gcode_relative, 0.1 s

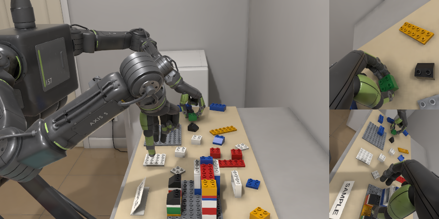R 504 -254 973, 0 0 -100, 2 100 0, 51, tips 15 14 124, 24 80 125, 6 80 125, -10 41 66, -21 39 60. L 519 248 841, 0 0 -100, -95 -31 0, 26, tips 15 -26 124, 23 -67 125, 6 -67 125, -10 -40 61, -21 -40 55. Base. Camera 680 -878 1312, -22 91 -36, 98 22 -5

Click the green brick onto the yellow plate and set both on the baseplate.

T1 G91 G1 X0.0 Y0.0 Z0.0 A0.0 B0.0 C0.0 S51.2
T2 G91 G1 X7.6 Y-7.6 Z3.8 A0.0 B0.1 C-5.5 S11.3
